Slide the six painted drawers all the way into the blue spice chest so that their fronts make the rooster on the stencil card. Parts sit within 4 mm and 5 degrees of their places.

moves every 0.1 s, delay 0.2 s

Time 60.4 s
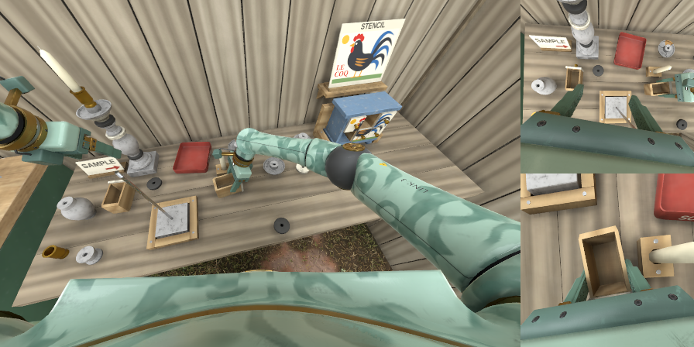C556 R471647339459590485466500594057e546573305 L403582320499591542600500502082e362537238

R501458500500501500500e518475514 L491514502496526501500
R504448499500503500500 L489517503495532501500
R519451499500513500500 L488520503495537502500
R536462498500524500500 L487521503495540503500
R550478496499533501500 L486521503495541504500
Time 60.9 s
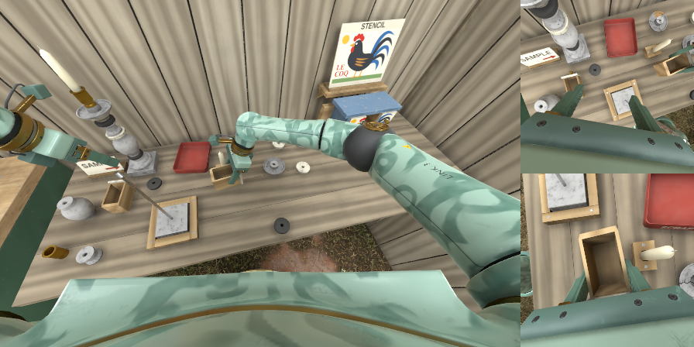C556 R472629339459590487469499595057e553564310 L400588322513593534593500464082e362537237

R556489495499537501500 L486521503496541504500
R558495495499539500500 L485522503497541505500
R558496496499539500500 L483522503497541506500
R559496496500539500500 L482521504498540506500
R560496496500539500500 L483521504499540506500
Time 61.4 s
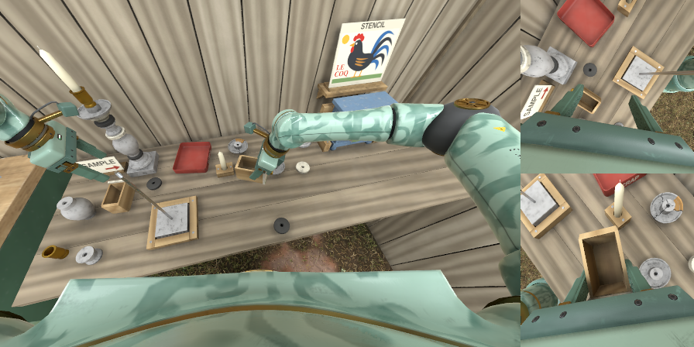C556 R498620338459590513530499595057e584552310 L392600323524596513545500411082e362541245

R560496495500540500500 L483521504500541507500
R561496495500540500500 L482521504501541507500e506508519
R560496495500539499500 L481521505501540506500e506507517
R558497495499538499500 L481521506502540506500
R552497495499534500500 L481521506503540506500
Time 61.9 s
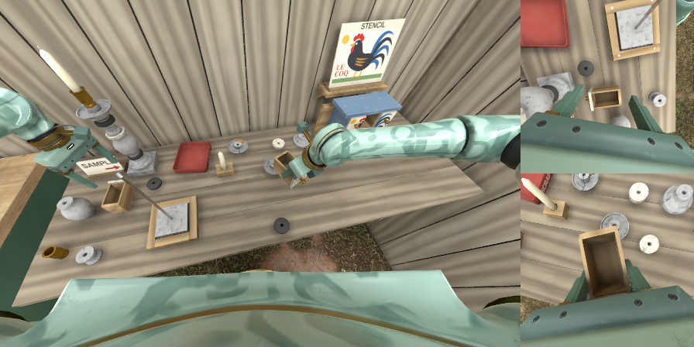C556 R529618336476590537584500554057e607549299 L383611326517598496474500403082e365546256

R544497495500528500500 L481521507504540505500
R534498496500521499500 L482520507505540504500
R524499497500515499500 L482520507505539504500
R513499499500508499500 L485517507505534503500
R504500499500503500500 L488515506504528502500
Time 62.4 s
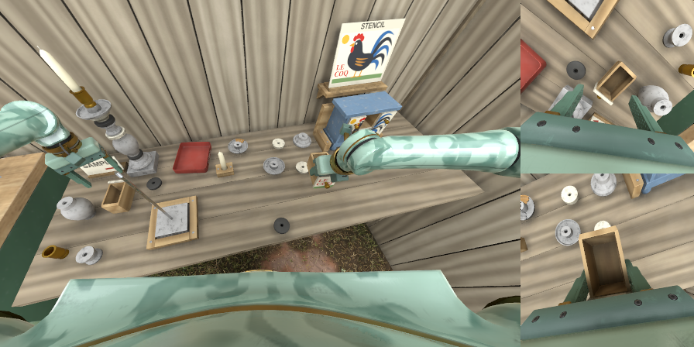C556 R551616333497590543600500507057e618547289 L373622329504600494417500444082e368551262

L490511504504522501500
L493508503503517501500
L496504501502509501500
hold
hold
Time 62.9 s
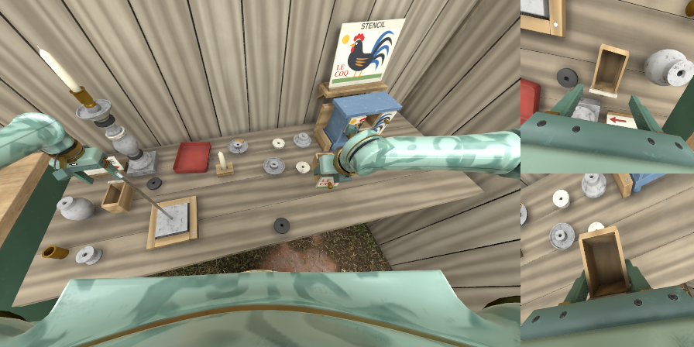C556 R553617333499590543600500502057e619547287 L368629332500600499401500484082e369555262

L500499500
L500501501
L502512503501501500500
L503524505
L503534503
L502536500500500499500
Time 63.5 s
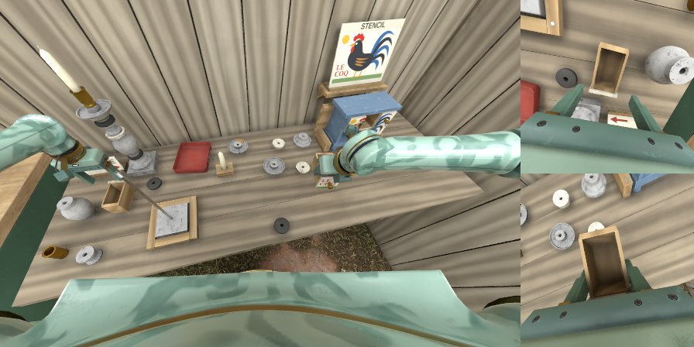C556 R553617333499590543600500502057e619547287 L368631332500600500401500484082e370556263

L502530497
L501521496501500500470
L501510497
hold
hold
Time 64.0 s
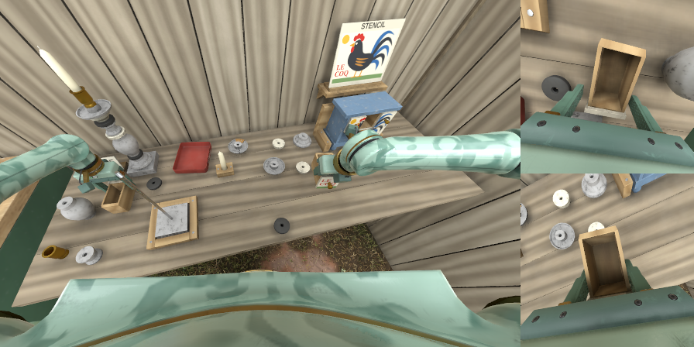C556 R553617333499590543600500502057e619547287 L369646332501600501401501485071e373563265

R500499500
L500500500500500500492
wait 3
R510501505500499500500 L500487499
R520502512500498500500 L500472499e492483495
R534503520500496500500 L500452499500498500500
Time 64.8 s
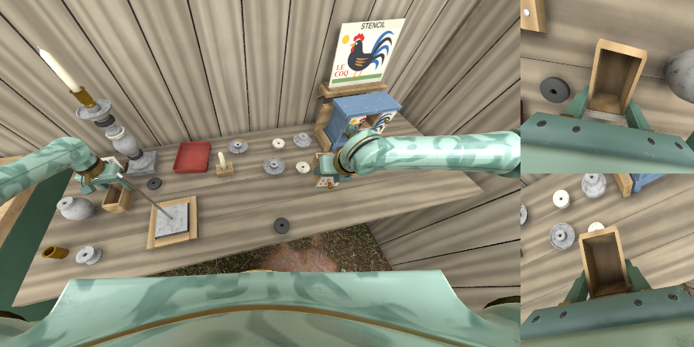C556 R553616333499590543600500502057e619547287 L369647332501600501401501485058e373564265

R544505526500495501500 L501442497499494500500
R551506530500494501500e515494479 L503450491497481499500
R553506532501493500500 L504466486495468498500
R554505533501493500500 L505482482494461497500
R552506533500494500500 L505490482494459497500
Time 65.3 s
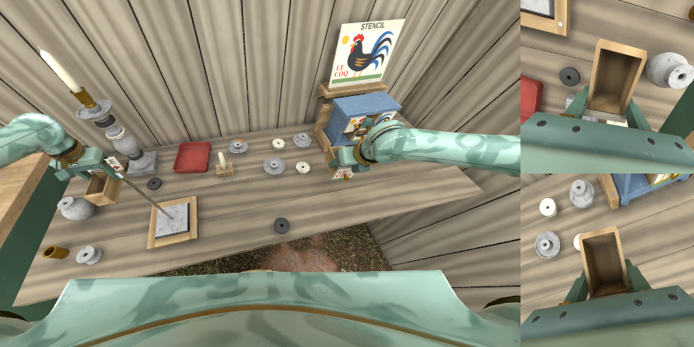C556 R571619344495591542600501510057e626545278 L369626331501600500404501474058e368553260

R546509534500494500500 L506494482495458496500
R537514534501495499500 L506494482496458495500
R522518531501497499500 L506495482497458494500
R507520526 L507495483497458494500
R498518519500499499500 L506495484498459494500
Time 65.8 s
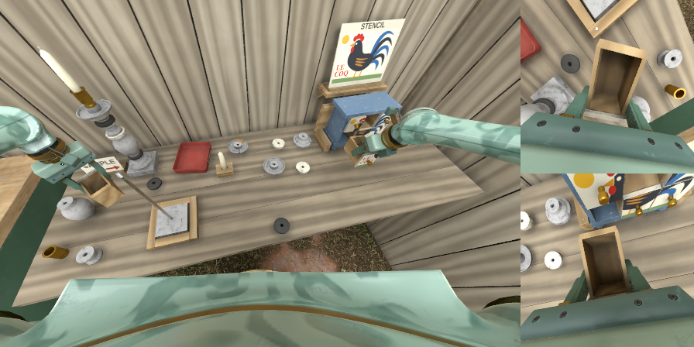C556 R596624362490590542598501520057e627546278 L372620322510599495446501416058e365548254

R496514514 L506494484499459494500
R497508507 L506494484501459494500
L506494484501458493500
R499500499 L505494485502459493500
L504494486503459494500
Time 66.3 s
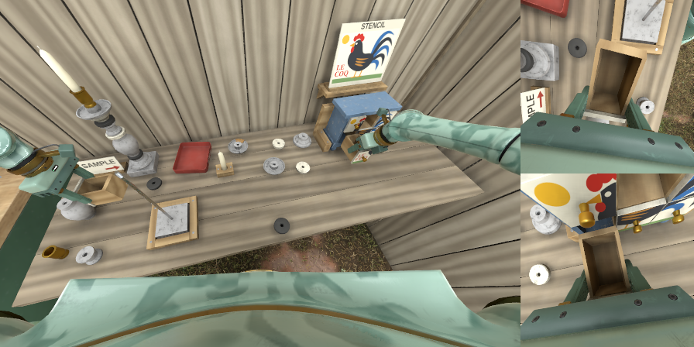C556 R597632372490590542598501522057e620551286 L376617313521598504517501402058e362542242

L504494486504459495500e501481470
Re500497501 L503494486504459496500e502482469
L503493486505459496500e504483471
L502494486506461497500
L502495487505466498500
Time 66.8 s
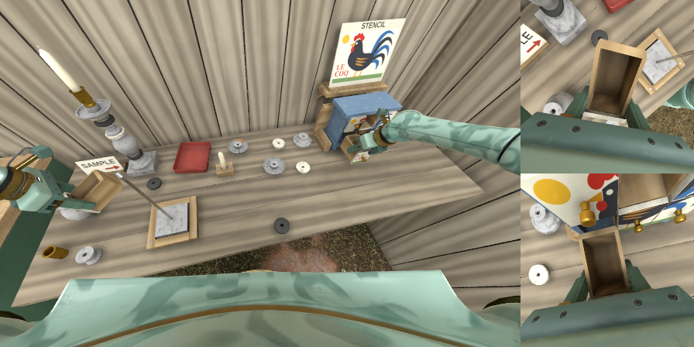C556 R597632371490590542598500522057e620551286 L378614306519595526580501440058e362532226

L501495489504471498500
L500497492503477499500
L500498494503482500500
L500498497502490500500
hold
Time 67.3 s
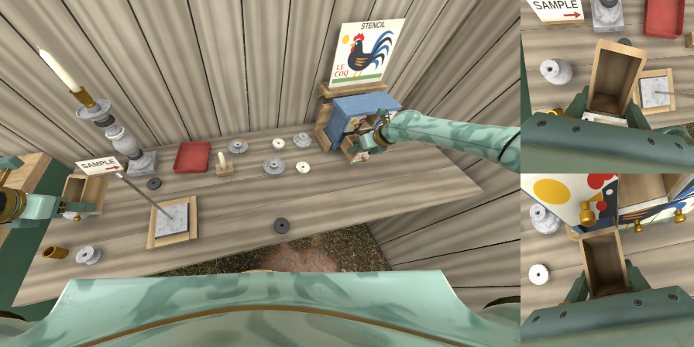C556 R597632372490590542598501522057e620551286 L378612300503591540600500493058e364525217

hold
hold
hold
R499499504
R498499508501499501500
R497499510
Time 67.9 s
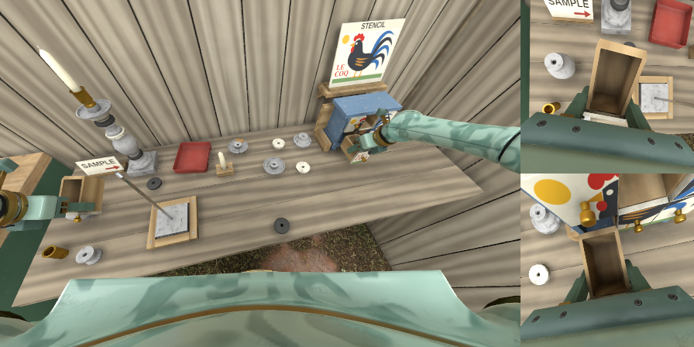C556 R597632372490590542598500522057e620551286 L378611300499591542600500502058e365524216

R498499510
R497499512 L500499499
R497499514
R496499516
R496499516 L500500500500499500500
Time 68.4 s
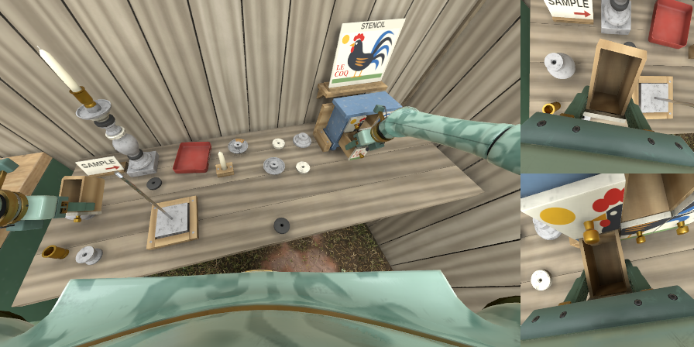C556 R596632377489590542597501523057e616552290 L378611300499591542600500502058e365524216

R497499514
R498499510
R499499505 L500499499
hold
R500499500
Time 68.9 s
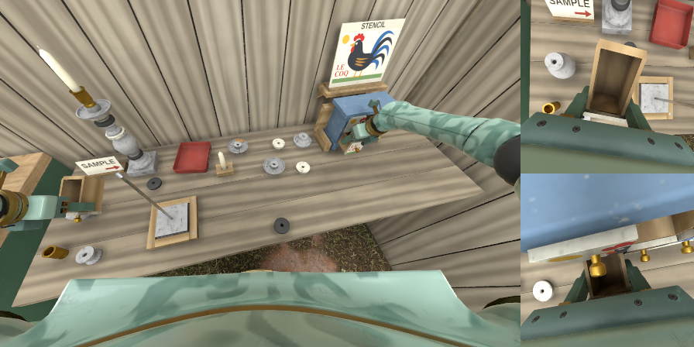C556 R594632384489590542597502523057e610555295 L378612300499591542600500502058e365524216

hold
R500499500500500500521
hold
hold
hold
R500500497
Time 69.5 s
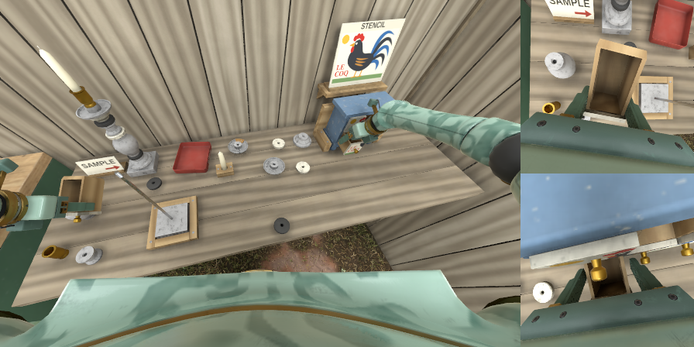C556 R594632384489590542597501523078e609555295 L378611300499591542600500502058e365524216

R503500486
R506501473
R508501465500501500500
R507501465e524489477
R504501476499500500500
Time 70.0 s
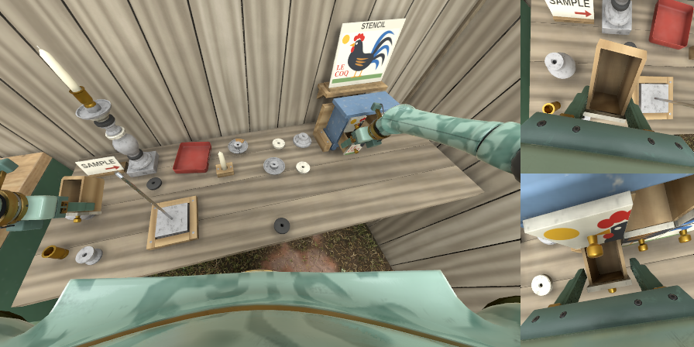C556 R595632377489590542597501522078e614553291 L378612300499591542600500502058e365524216

R502501489499500500462
R501500497
hold
hold
R500500501
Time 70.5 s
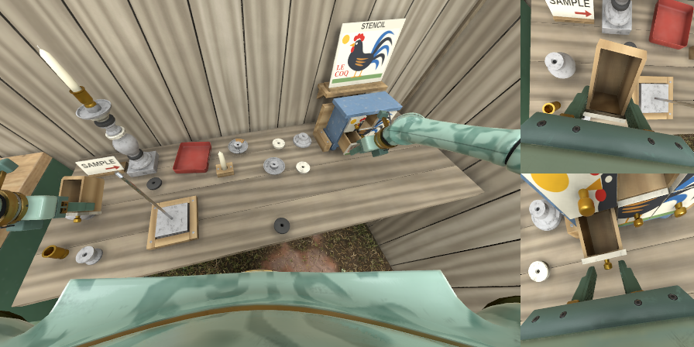C556 R597633369490590542598501522040e621550284 L378612300499591542600500502058e365524216

R498500506
R497499512
R496499519
R494499524
R494499525
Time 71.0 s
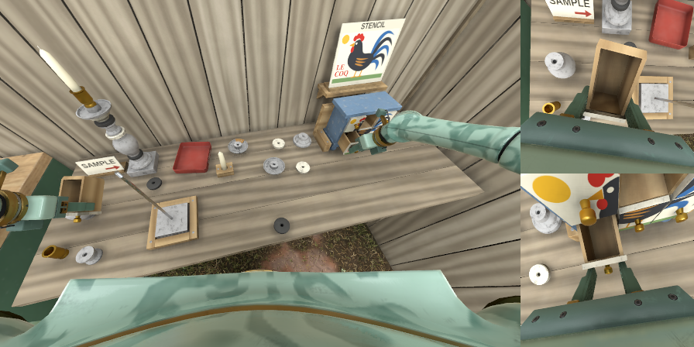C556 R596632372490590542598501522040e620551286 L378611300499591542600500502058e365524216

R494499524
R496500519
R497499514
R499499509
R499499506
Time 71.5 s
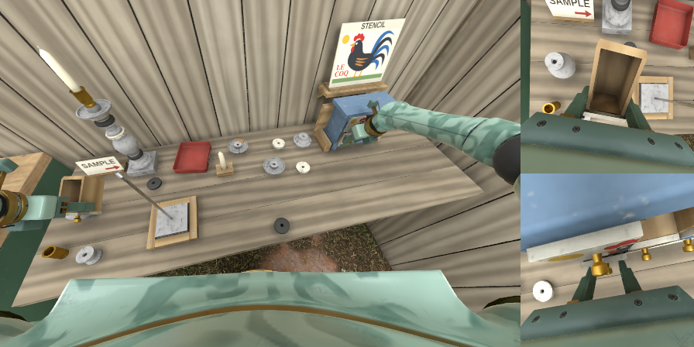C556 R594633384490590541598501522040e610554295 L378612300499591542600500503058e365524216

hold
hold
hold
R502496492 L506492505
R505491480500500500540 L514483511
R508486464500500500540 L524471519
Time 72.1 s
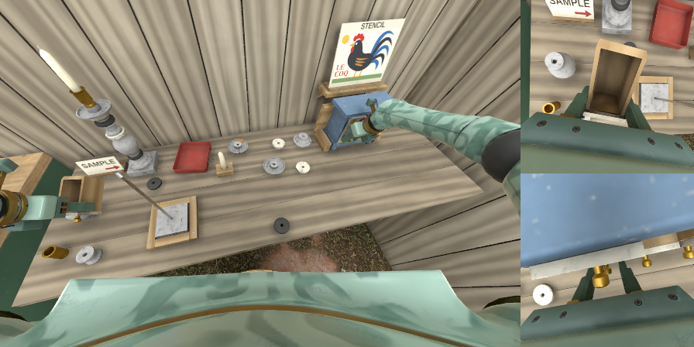C556 R593632386490590541598501522040e607555297 L378611300499591542600500503058e365524216

R509484452500500500527e539478464 L531463524
R507484444 L534459528
R504487440 L534459529501500500500
R501489439499499500500 L531463526
R500490441 L526468521
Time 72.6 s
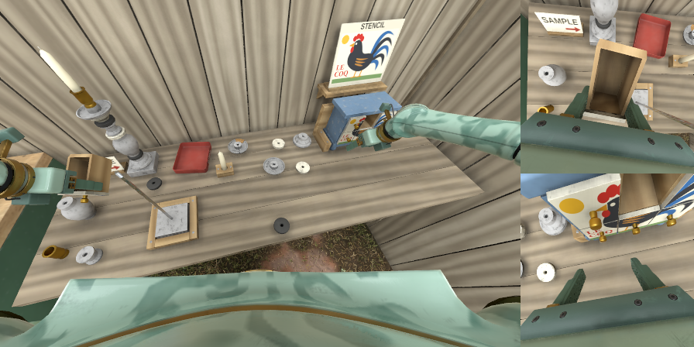C556 R596626368490590542598500522082e623547282 L390597310499591542600500503058e363528223

R501492448 L519476515
R501493457 L513484511
R500495468 L507492506
R500497477
R500499487499499500500
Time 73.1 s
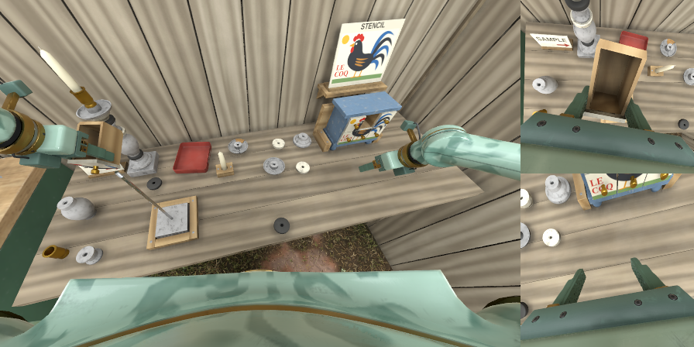C556 R597621340491590542597500522082e635543260 L403582319499591542600500503058e362536237

hold
hold
hold
hold
B500499499
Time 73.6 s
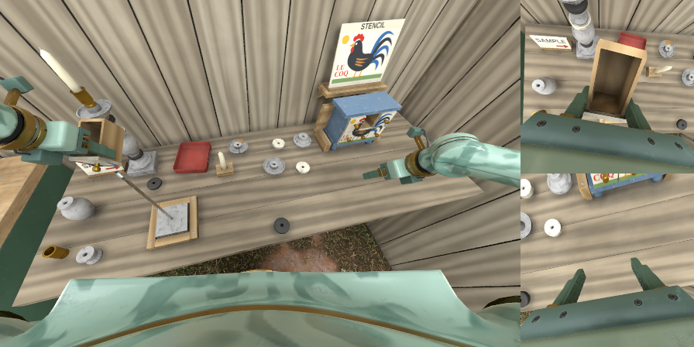C556 R597620334490590541597500523082e637542254 L403582320499591542600500503058e362537238

B502495493
B505486481
L502499501 B509475467
B512465453
B514456442
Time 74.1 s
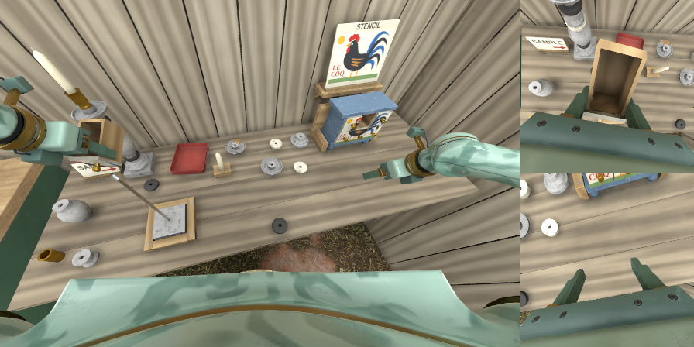C556 R598619334491591541597499523082e638542255 L404582320499591542600500502058e363537239

B515449433
B517444427
B518442422
B518441421
B517442423
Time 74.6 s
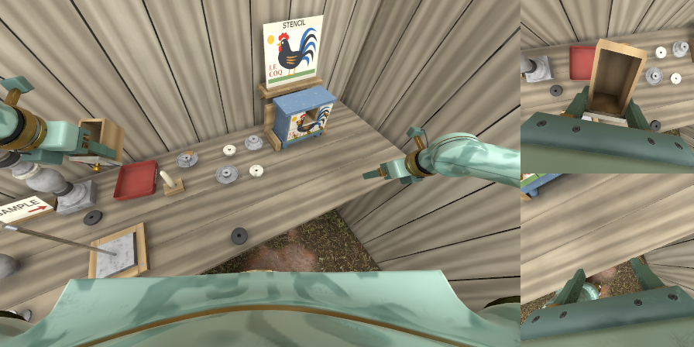C556 R597620334490591541597500523082e637542254 L403582320499591542600500502058e362537238

B516445428
B515451435
B513458445
B511467456
B508477470
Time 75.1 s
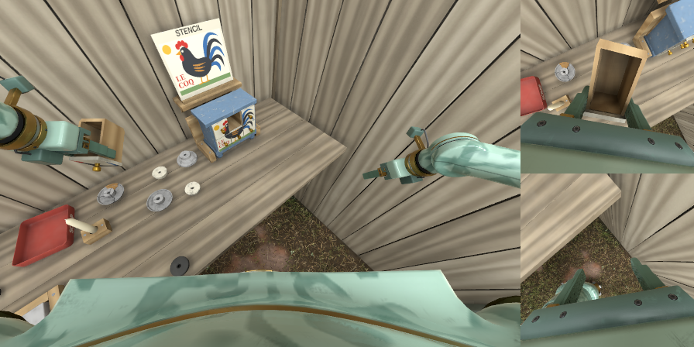C556 R597620334490591541597500523082e636542254 L403582320498591542600501503058e361537238

B504488484
hold
hold
hold
hold
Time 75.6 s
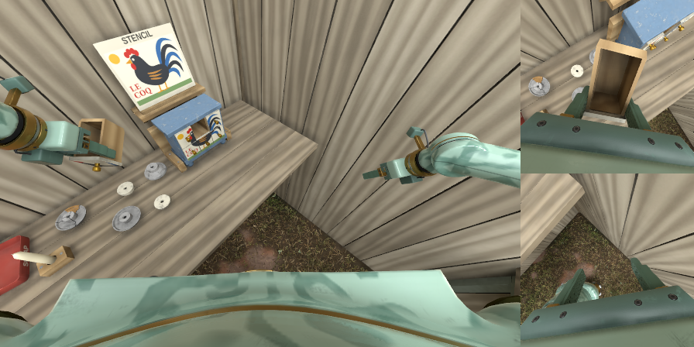C556 R597620334490591541597500523082e636542254 L403582320498591542600501503058e361537238

hold
hold
hold
hold
hold
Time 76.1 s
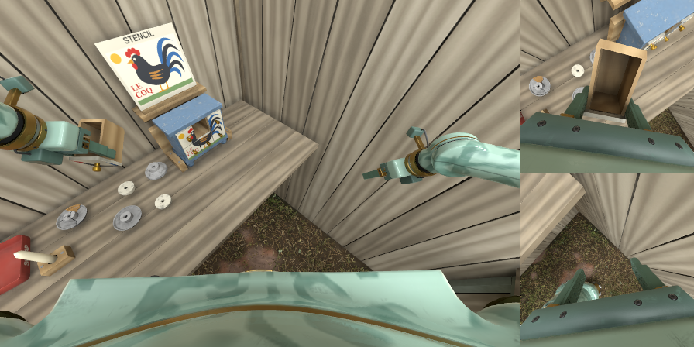C556 R597620334490591541597500523082e637542254 L403582320498591542600500503058e361537238

L502499501
L509496505498497500500
L519492511496493499500
L533488521493488499500
L545484528491484499500
